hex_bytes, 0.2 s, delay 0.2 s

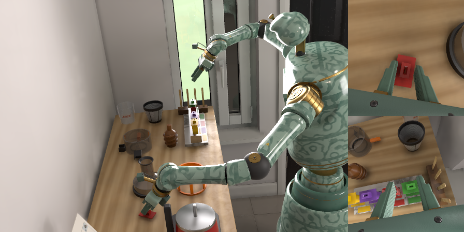R 17 797 1942, -62 78 0, 0 0 100, 37. L -206 1003 1221, -51 83 25, 45 1 89, 30. Base. Camera 1040, -5 46 89, 99 10 0

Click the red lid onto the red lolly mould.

800800800800800800A937FF7FD80B800800800BA7800800800
